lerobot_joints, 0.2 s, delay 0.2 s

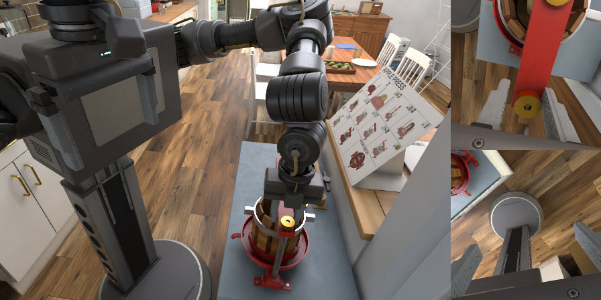R joints 143 31 -89 125 -84 53 -172, 341 -181 1316, 0 0 -100, 0 -100 0, 110. L joints 108 4 -112 91 -69 17 110, 526 48 1039, 0 0 -100, 91 40 0, 38. Torso joints 800. Base. Camera 607 -345 1502, -42 68 -60, 85 53 1
{"right_j1.pos": 143.4, "right_j2.pos": 30.6, "right_j3.pos": -89.5, "right_j4.pos": 125.3, "right_j5.pos": -83.9, "right_j6.pos": 53.3, "right_j7.pos": -171.9, "right_grip.pos": 100, "left_j1.pos": 107.8, "left_j2.pos": 3.8, "left_j3.pos": -111.9, "left_j4.pos": 90.6, "left_j5.pos": -69.4, "left_j6.pos": 17.4, "left_j7.pos": 110.3, "left_grip.pos": 35, "t1.pos": 800.1, "forward.pos": 0.0, "left.pos": 0.0, "turn_left.pos": 0.0}

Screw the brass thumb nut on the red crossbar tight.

{"right_j1.pos": 143.4, "right_j2.pos": 30.5, "right_j3.pos": -89.4, "right_j4.pos": 125.4, "right_j5.pos": -83.8, "right_j6.pos": 53.3, "right_j7.pos": -171.6, "right_grip.pos": 100, "left_j1.pos": 107.3, "left_j2.pos": 2.4, "left_j3.pos": -112.0, "left_j4.pos": 86.9, "left_j5.pos": -69.8, "left_j6.pos": 18.4, "left_j7.pos": 113.4, "left_grip.pos": 35, "t1.pos": 800.8, "forward.pos": 0.0, "left.pos": 0.0, "turn_left.pos": -0.1}
